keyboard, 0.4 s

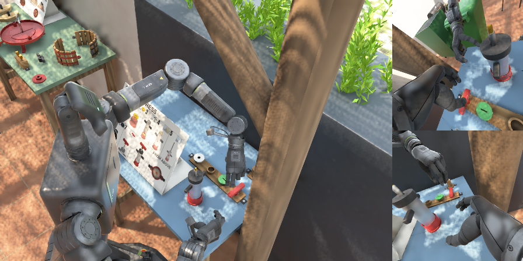R 59 1284 731, -24 58 78, 96 1 29, 79, tips 15 0 124, 24 93 126, 7 94 125, -10 40 66, -21 39 60. L 157 1225 876, 0 100 0, 4 0 100, 40, tips 15 -19 125, 23 -74 125, 6 -74 125, -10 -40 66, -21 -39 60. Base. Camera 1352, 2 74 68, 100 -2 0

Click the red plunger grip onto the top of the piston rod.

L> d23 f20 w4 q28
